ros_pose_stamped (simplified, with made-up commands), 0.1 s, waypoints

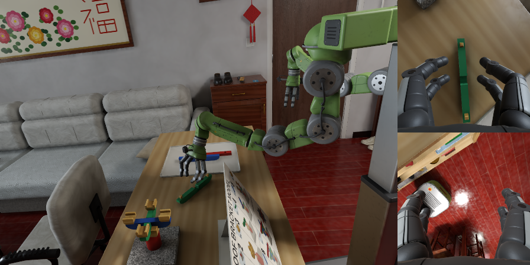R 636 40 249, 1 4 -100, 82 -58 -2, 126, tips 18 -74 147, 18 74 147, -18 74 147, -18 -74 147. L 265 668 99, -26 40 -88, 77 63 6, 53, tips 18 34 147, 18 -34 146, -18 -34 146, -18 34 147. Base. Camera -649 646 705, 91 -4 -40, -10 -99 -12
right_pose: {position: {x: 0.6356, y: 0.0403, z: 0.2490}, orientation: {x: -0.888, y: -0.459, z: -0.013, w: 0.015}}
right_gripper: {position: 0.1261}
right_thumb: {thumb_x: 0.0184, thumb_y: -0.0739, thumb_z: 0.1467}
right_index: {index_x: 0.0184, index_y: 0.0737, index_z: 0.1467}
right_middle: {middle_x: -0.0184, middle_y: 0.0737, middle_z: 0.1467}
right_ring: {ring_x: -0.0184, ring_y: -0.0737, ring_z: 0.1467}
left_pose: {position: {x: 0.2648, y: 0.6684, z: 0.0987}, orientation: {x: -0.408, y: -0.879, z: -0.132, w: 0.208}}
left_gripper: {position: 0.0528}
left_thumb: {thumb_x: 0.0184, thumb_y: 0.0345, thumb_z: 0.1468}
left_index: {index_x: 0.0184, index_y: -0.0343, index_z: 0.1465}
left_middle: {middle_x: -0.0184, middle_y: -0.0339, middle_z: 0.1461}
left_ring: {ring_x: -0.0184, ring_y: 0.0340, ring_z: 0.1467}
base: {forward: 0.0000, left: 0.0000, turn_left: 0.000}

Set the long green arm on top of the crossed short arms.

right_pose: {position: {x: 0.6358, y: 0.0398, z: 0.2488}, orientation: {x: -0.888, y: -0.459, z: -0.014, w: 0.016}}
right_thumb: {thumb_x: 0.0184, thumb_y: -0.0738, thumb_z: 0.1467}
right_index: {index_x: 0.0184, index_y: 0.0736, index_z: 0.1467}
right_middle: {middle_x: -0.0184, middle_y: 0.0736, middle_z: 0.1467}
right_ring: {ring_x: -0.0184, ring_y: -0.0736, ring_z: 0.1467}
left_pose: {position: {x: 0.2865, y: 0.6499, z: 0.0633}, orientation: {x: -0.391, y: -0.892, z: -0.090, w: 0.209}}
left_gripper: {position: 0.0531}
left_thumb: {thumb_x: 0.0184, thumb_y: 0.0347, thumb_z: 0.1469}
left_index: {index_x: 0.0184, index_y: -0.0345, index_z: 0.1465}
left_middle: {middle_x: -0.0184, middle_y: -0.0332, middle_z: 0.1461}
left_ring: {ring_x: -0.0184, ring_y: 0.0339, ring_z: 0.1467}
base: {forward: 0.0004, left: -0.0001, turn_left: 0.000}
